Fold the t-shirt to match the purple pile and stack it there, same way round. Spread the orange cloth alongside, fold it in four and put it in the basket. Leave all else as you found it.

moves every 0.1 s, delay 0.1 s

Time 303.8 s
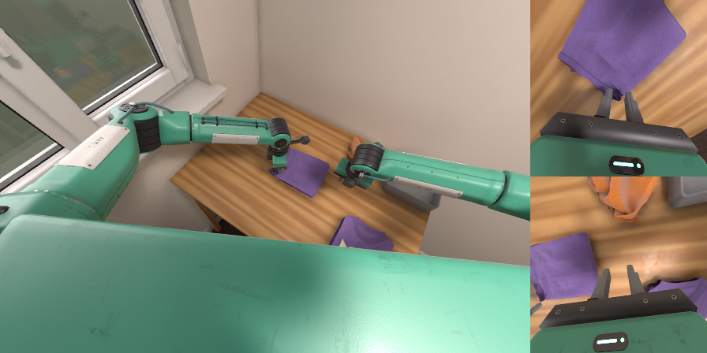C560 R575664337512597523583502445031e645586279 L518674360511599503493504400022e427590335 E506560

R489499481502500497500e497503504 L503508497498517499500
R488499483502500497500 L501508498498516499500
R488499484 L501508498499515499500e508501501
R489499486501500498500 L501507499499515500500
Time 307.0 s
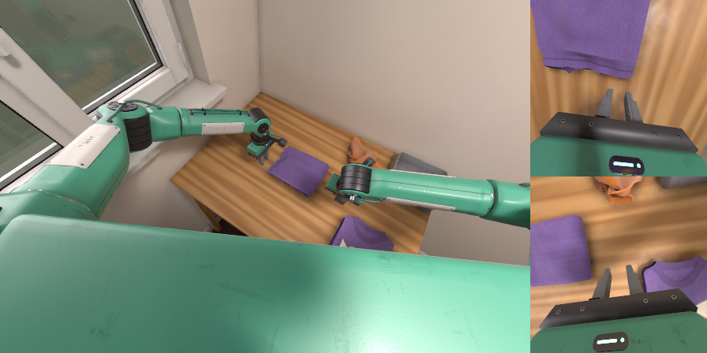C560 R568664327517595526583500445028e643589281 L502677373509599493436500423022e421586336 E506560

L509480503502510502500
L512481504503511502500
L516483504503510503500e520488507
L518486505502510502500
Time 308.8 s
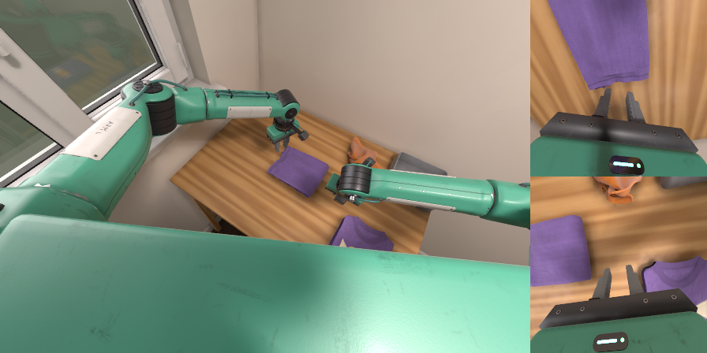C560 R568664327517595526583500445028e643589281 L518664377500600499415500447028e438579340 E506560

hold
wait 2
R499499500 L499499500
R499499502 L499499502 B498500500
R499499504 L499499504 B495499500
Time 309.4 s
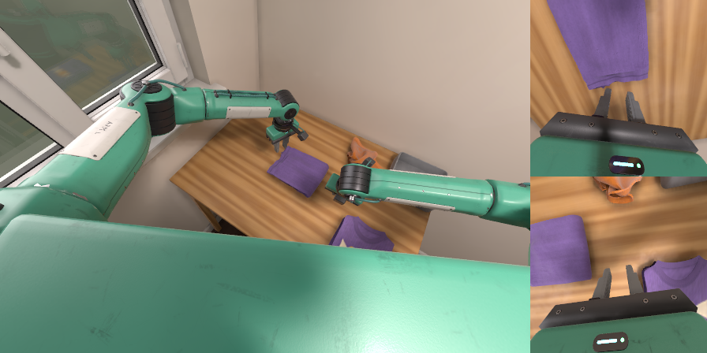C560 R568664327517595526583500445028e642589281 L518664378500600499415500447028e438579340 E506560

R499499506 L499499506 B493499500
R499499507 L499499507 B491499500
R499499510 L499499510 B489499500
R499499513 L499499512 B487499500
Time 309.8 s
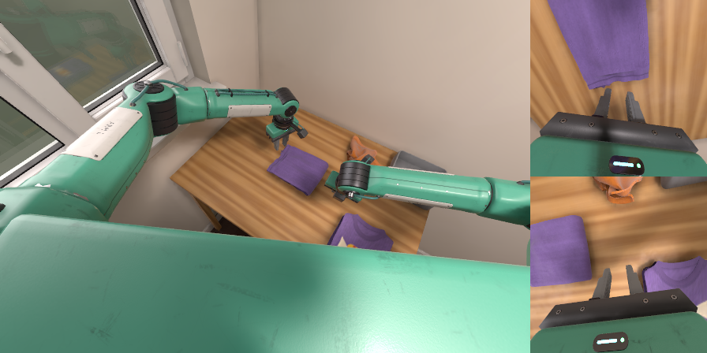C560 R568664330517595526583500445028e641589282 L518664381500600499415500447028e440580339 E506560

R499498514 L499498513 B486498500
R499498514 L498499514 B485498500
R499499514 L499499514 B485498500
R499499514 L499499514 B485498500
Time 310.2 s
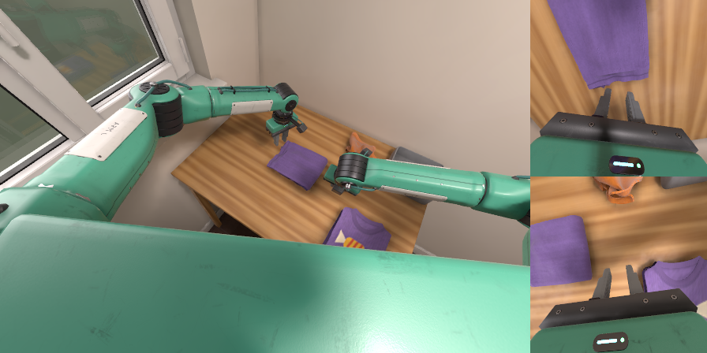C560 R568664336517595526583500445028e640589284 L517664387500600499415500447028e444580339 E506560

R498499514 L498499514e514498500 B485498500
R499499514 L498499513 B485499500
R499499512 L499498512 B487499500
R499499510 L498499510 B488499500
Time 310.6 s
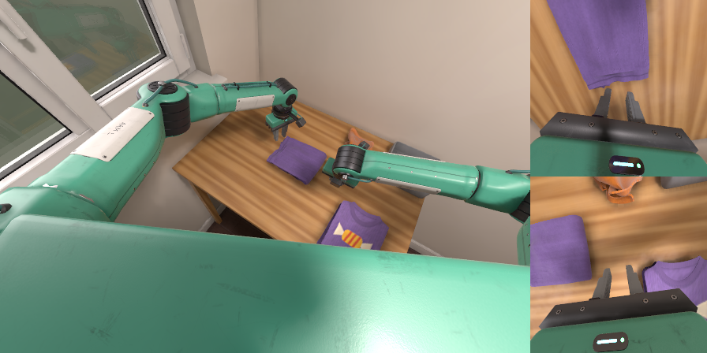C560 R568664343517595526583500445028e638589287 L518664394500600499415500447028e448580339 E506560

R499499509e496497507 L499499509 B490499500
R499499507 L499499506 B492499500
R499498505 L498499504 B495499500
L498499502
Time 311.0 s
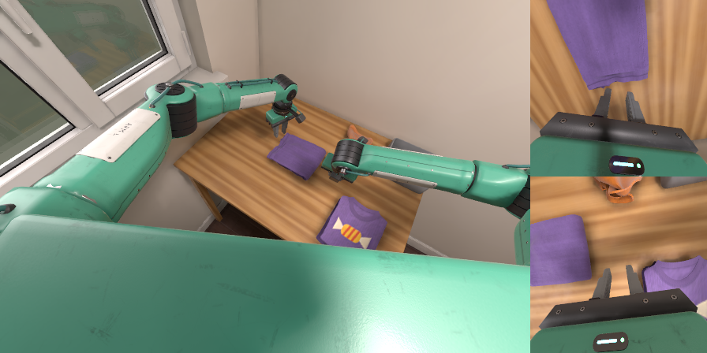C560 R568664347517595526584500445028e637588289 L517664398500600499415500447028e451580339 E506560

hold
R497500500 L497499500 B500500499
R496499501 L495499499500499500500 B500500497
R495499501500499500500 L493499499 B500500495
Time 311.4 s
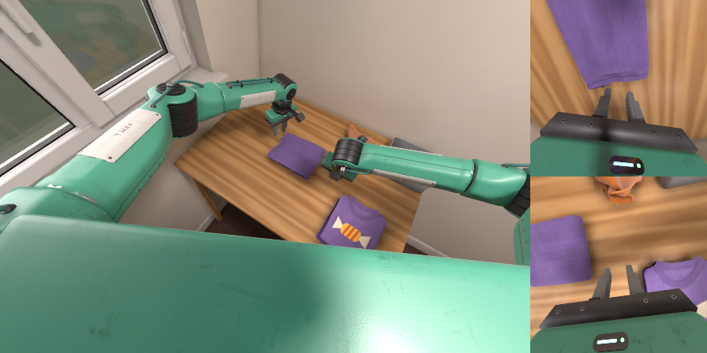C560 R567664347517595526584500445028e636588289 L517664398500600499415500447028e450580339 E506560

R493499501 L491498499500499500500 B500500494
R492499502500498500500 L490499499500498500500 B499500493
R491499503500498500500 L488499500 B500500491
R490498504500498500500 L485499500500498500500 B500500489
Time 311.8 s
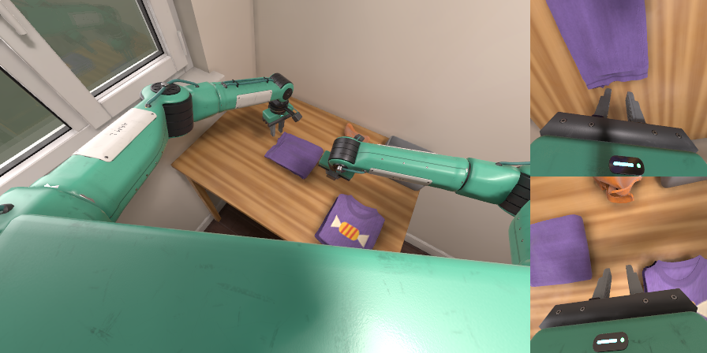C560 R565664348516595526585500447028e635589291 L514664398500600499416500445028e447580340 E506560

R488499505500497500500 L483499500500497500500 B500500488
R486499505500497500500 L483499499500497500500 B500500487
R485499505501497500500 L480498499501497500500 B500500485
R484499506501497500500 L479498499500497500500 B500500484
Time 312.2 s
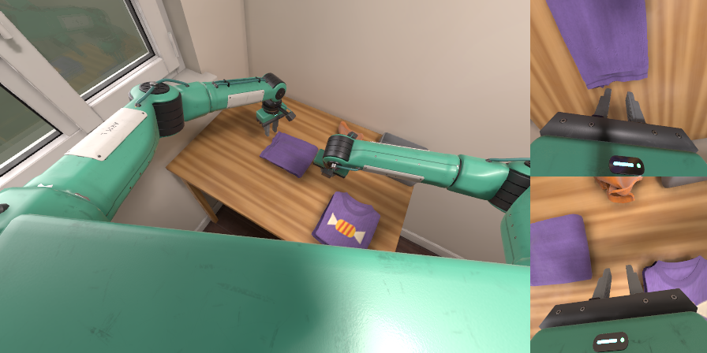C560 R560664351515595527587500450028e631590294 L507664398500600499419500442028e440579340 E506560

R484499505500497500500 L478499499500497500500e485498500 B500500483
R483498506500496500500 L476499499500496500500e484498500 B500500482
R481499506500496500500 L475499499500496500500e482498499 B500500481
R480499506500496500500 L473499498500496500500 B500500480
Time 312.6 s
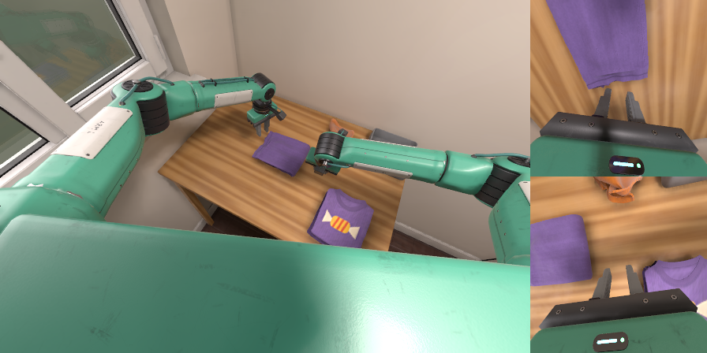C560 R553664354514595528589500455028e626591298 L497664399500600500422500438028e431578340 E506560

R479499506500496500500 L472499497500496500500 B500500479
R478499506500495500500 L472499497500496500500 B500500478
R478499506501495500500e482500513 L472499496500495500500 B500500477
R478499506501495500500 L471499496500495500500 B500500477
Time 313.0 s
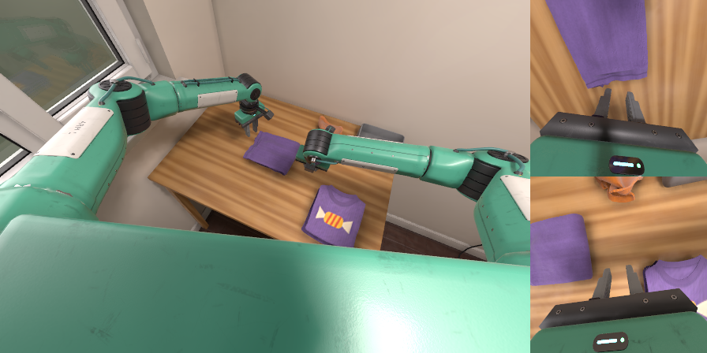C560 R544664357512595528592500461028e620592303 L485664398500600500426500433028e421577339 E506560

R477499506500495500500 L470499496500495500500 B500500476
R476499505500496500500 L470500495500495500500 B500500476
R476499504500495500500 L470499494500495500500e478497494 B500500476
R476499504500495500500 L469499493500495500500e477495493 B500500476
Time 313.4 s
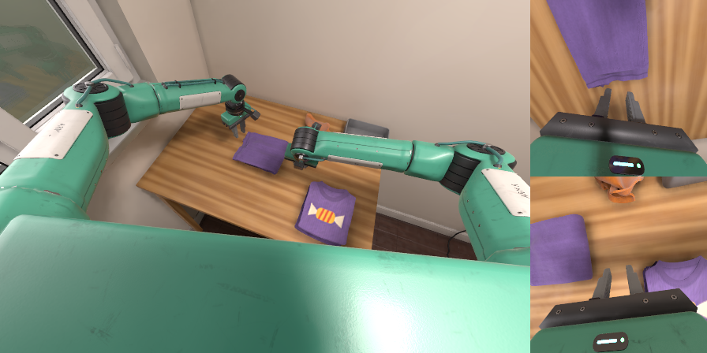C560 R534664360510595529595500467028e612593308 L473664396500600500431500427028e410577336 E506560

R476499504500495500500 L469499493500495500500 B500500475
R476499503500495500500 L470499493500495500500 B500500475
R476499502500495500500 L471498492500496500500 B500500475
R476499503501495500500 L471498491500495500500 B500500476
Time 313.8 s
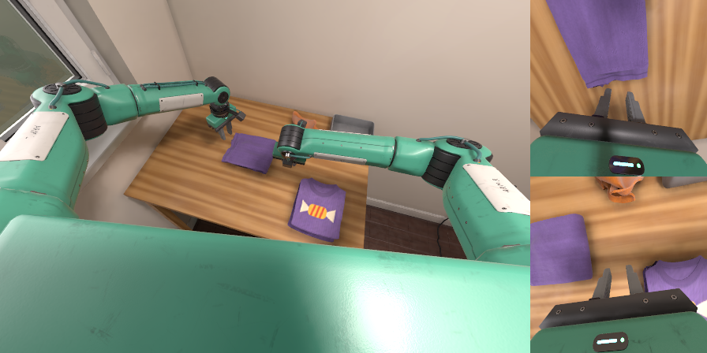C560 R524664362508595530597500475028e604594312 L459664394500600500437500422028e399575332 E506560

R476499502501495500500 L471499491500495500500 B500500476
R477499501500495500500 L471500491499495500500 B500500476
R477498501500495501500 L472499490499496500500e483495491 B500500477
R478499501500496501500 L474499489500496500500 B500500478
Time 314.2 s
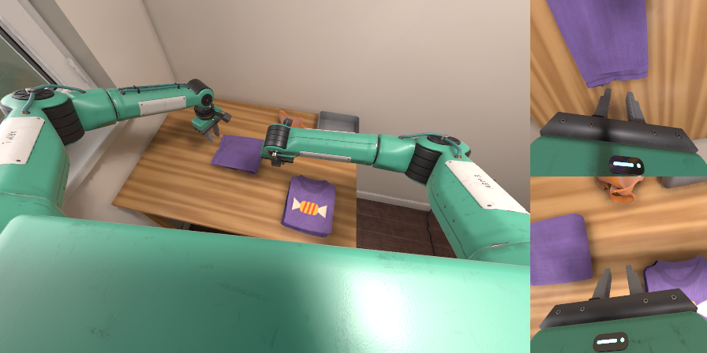C560 R513664363506595530598499482028e596594315 L447664390500600499443500418028e389574327 E506560

R479499500500496500500e481498507 L475498490500495500500 B500500478
R480499499500496500500 L476499490500496500500 B500500479
R481498500500496500500 L477499490500496500500 B500500480
R482499499500496500500 L479499490500496500500 B500500481
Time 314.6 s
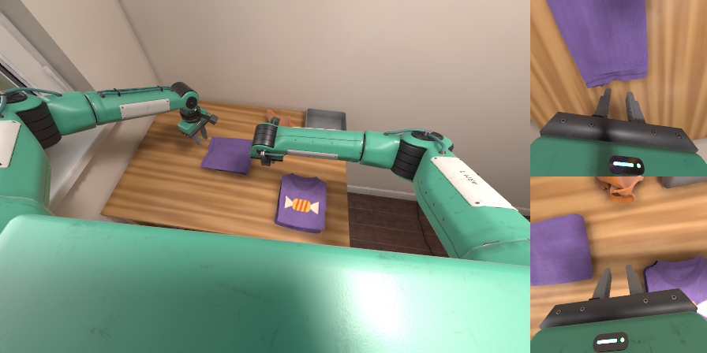C560 R504664363504595531599500488028e588594318 L436664386501600500448500415028e381572321 E506560

R482499498501496500500 L481498490500496501500 B500500481
R484499498501497500500 L482498490500497501500 B500500483
R485499498500497501500 L483499491500497500500 B500500484
R486499498500497501500 L484499491500497500500 B500500486
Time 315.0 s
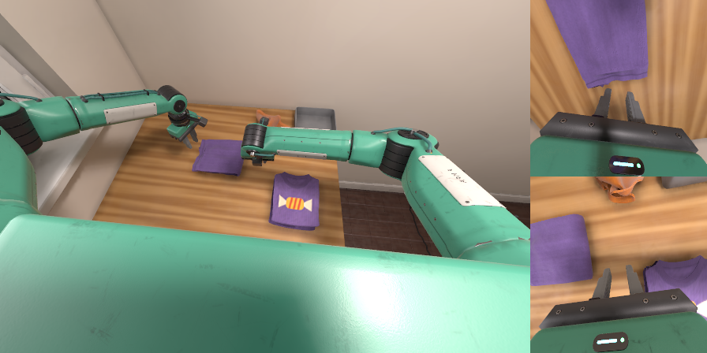C560 R496664363503595531600499493028e582594319 L427664383500600500452500412028e375571316 E506560

R488499498500497500500 L486499492500497500500 B500500487
R490499498500498500500 L487498493 B500500488
R490499498500498500500 L490498493500498500500 B500500489
R492499498500498500500 L491498494 B500500491
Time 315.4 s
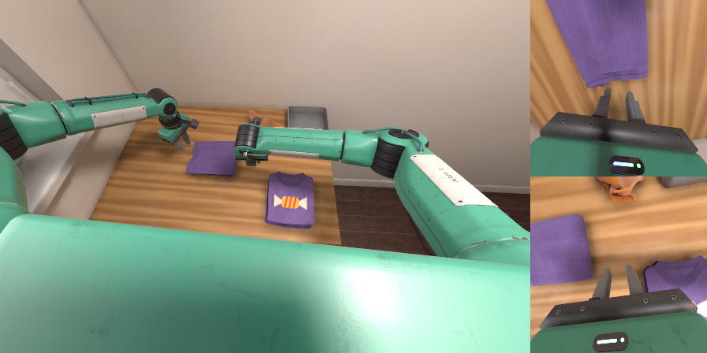C560 R491664363501595531600500497028e578595320 L421664380500600500456500410028e370570312 E506560

R494499499 L493499495500499500500 B500500493
R495499499500499500500 L495499496500499500500 B500500494
R496499498 L496499496 B500500496
L497499497500499500500 B500500497
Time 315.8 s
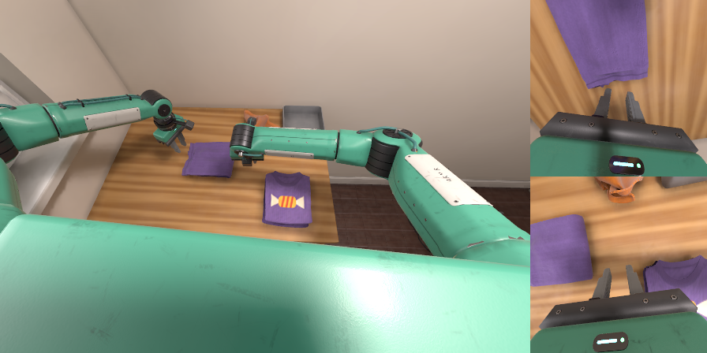C560 R488664363501595531600499499028e575595320 L418664378501600500458500409028e368570310 E506560

R500499499
hold
hold
hold
R498499499 L504499502500503500500
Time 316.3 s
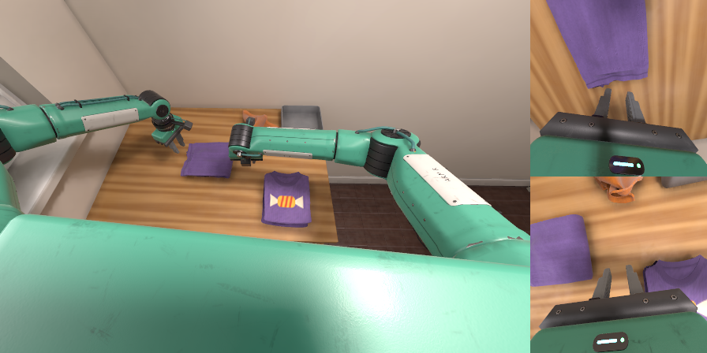C560 R487664363501595531600499499028e575595320 L417664378501600499458500409028e368570309 E506560

R495500499 L507498506500505500500
R494500499500500501500 L509498508499507501500
R493500499 L510499509499508501500
R492500498501500501500 L512500510499509500500
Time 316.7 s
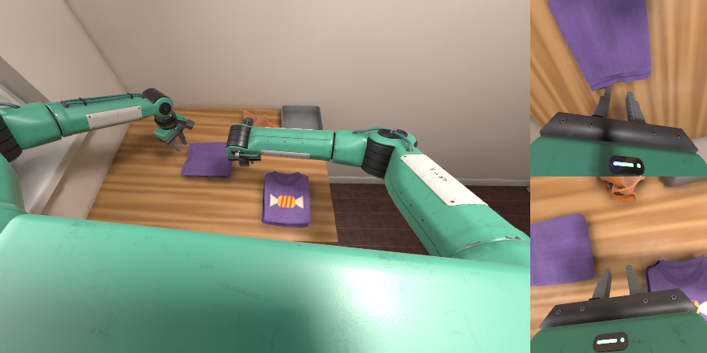C560 R485664363500595531600500499028e573595320 L420664381500600498451499413028e372571313 E506560

R491501498 L512499510500510500500
R491501499 L513499510500510501500
R491501499500500501500 L515500511499511501500
R491502498 L516501511499512501500
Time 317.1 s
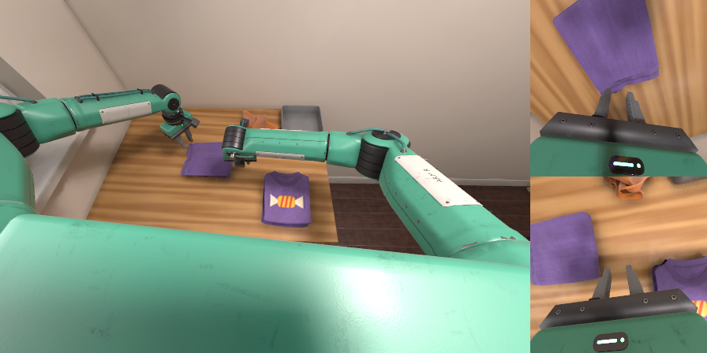C560 R481665363499595531600501499028e569596320 L425665386499600497438498421028e378573318 E506560

R491503498501500502500 L517501511499512500500
R490503498 L518501510499513500500
R490503498 L518502509499513501500
R490503498501500501500 L519503509499513501500
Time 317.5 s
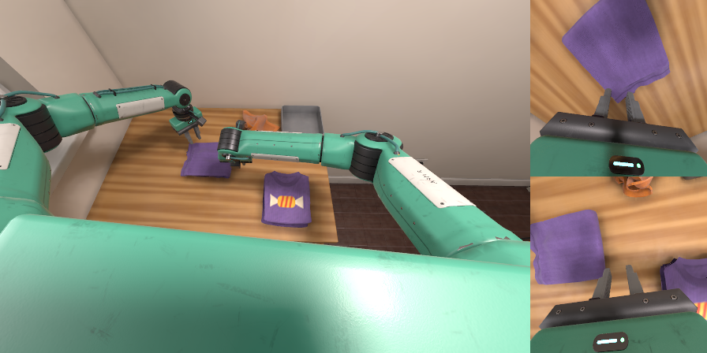C560 R476667363498595532600503499028e565597319 L432666391498600495425496434028e385574323 E506560

R491504499 L519503508499514501500
R491504498500500502500 L521503507499514501500e523503513
R491504498 L521504506500514501500e523503513
R492504498501500501500 L521504506500513500500e523506511
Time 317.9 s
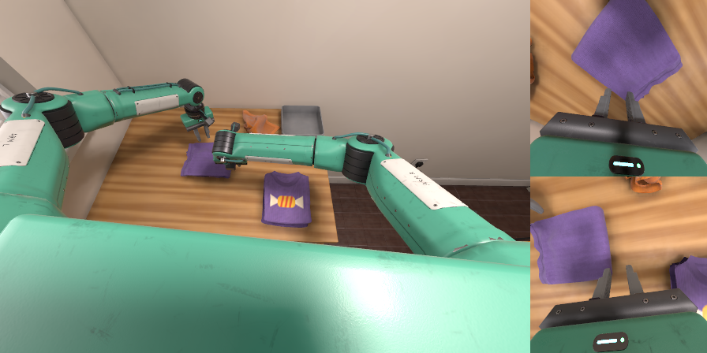C560 R472669362496595532600505499028e561599318 L441668395496600494413494451028e394576328 E506560

R492504498501500501500 L520505505499513500500e523508509
R492505498 L520505503499513501500e523507509
R493506498501500501500 L520505502499513501500e523506509
R494505498 L520505501499512500500
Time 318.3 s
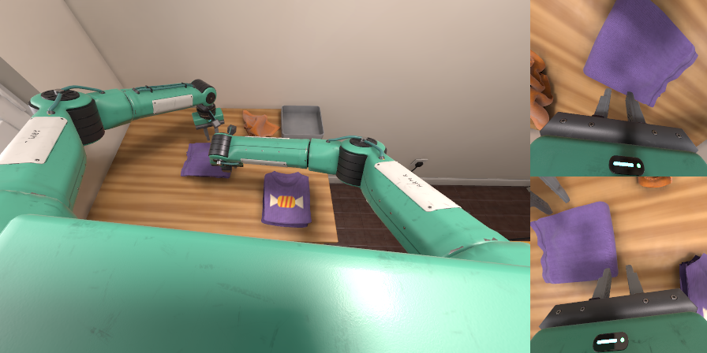C560 R468672362495594533600506499028e558600317 L449671397494600494405493470028e403578332 E506560

R495504498500500502500 L519506500499511500500
R495504498 L518506499499510501500
R496504498501500501500 L517505499499510501500
R496504497 L516505499500509501500
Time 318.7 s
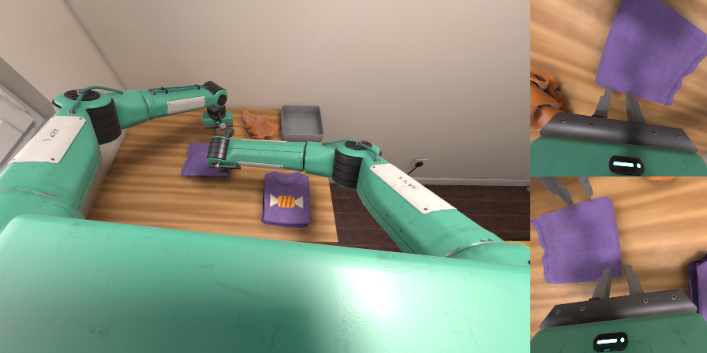C560 R465674362493594533600508499028e556602316 L457674397493599493401492486028e410581334 E506560

R497504498 L515505498500509500500
R498504498500500501500 L513504498500508500500
R499503498 L511503498500506500500
L507501498
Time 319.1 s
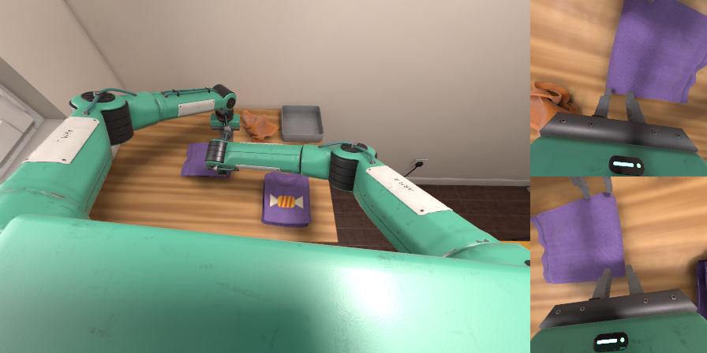C560 R464676361492594534600508499028e555603315 L463676397492599493400492499028e415582335 E506560

R500499499 L503499498500501500500
hold
hold
hold
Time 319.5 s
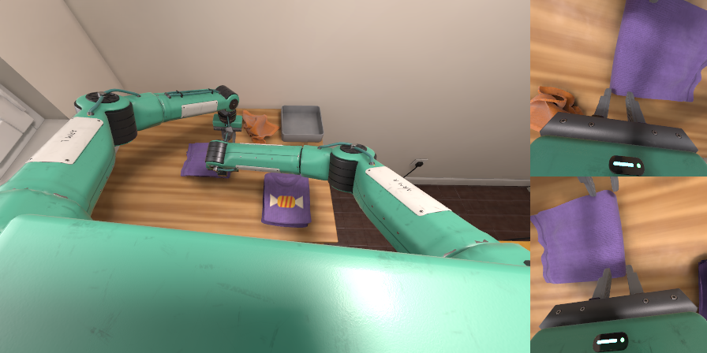C560 R464677361492594534600509499028e554603315 L464677397492599493400492500028e415582335 E506560

hold
R502499499 L502498499
R503499499 L503498499
hold
hold
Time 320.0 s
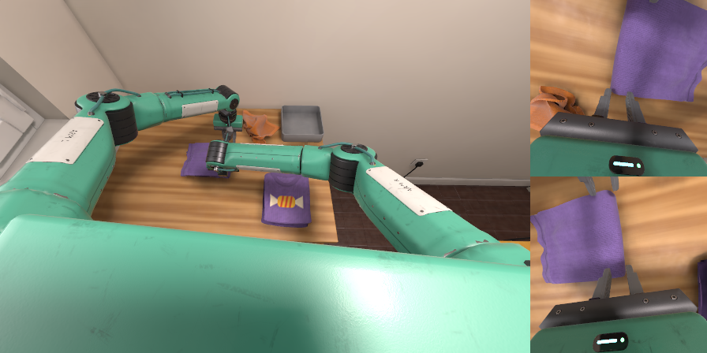C560 R464677361492594534600509499028e555603315 L464676397492599493400492500028e415582335 E506560

hold
L501500499
R501501499 L501502498
R501503499 L501504497
R501504498 L501504498
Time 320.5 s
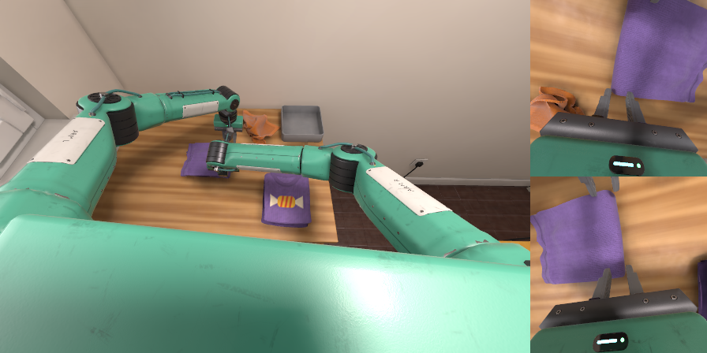C560 R464677361492594534600509499028e555603315 L464678397492599493400492500028e416583335 E506560

R500504498 L501504498
R501505499 L501504498
R501505499 L501504498
R501504498501499500503 L502504498500500501503
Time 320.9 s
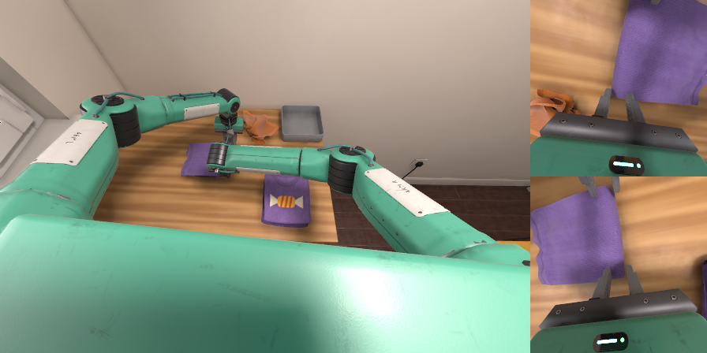C560 R464680361492594534600509499028e554604315 L465680397492599493400492500028e417585335 E506560

R500504498 L502504498
R501504499 L501504498
R501504499 L501504498
R500503499 L501505497
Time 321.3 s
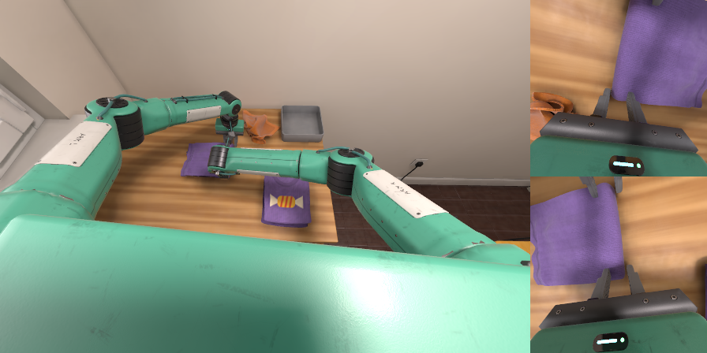C560 R464682361492593535600509500031e554605314 L465682396491599493400491500031e418586335 E506560

R500503499 L501505497
R501504499 L501504497e506501501
R501504498 L502504498
R501504498 L502503499
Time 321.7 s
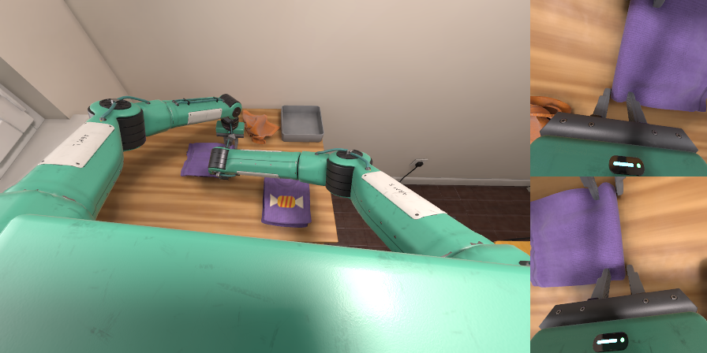C560 R464684361492593535600508500031e553606313 L465685396491599493400491500031e419586335 E506560

R501503499 L501503498
R501503499 L500502498
R501502499 L500503498
R501503499 L500503499
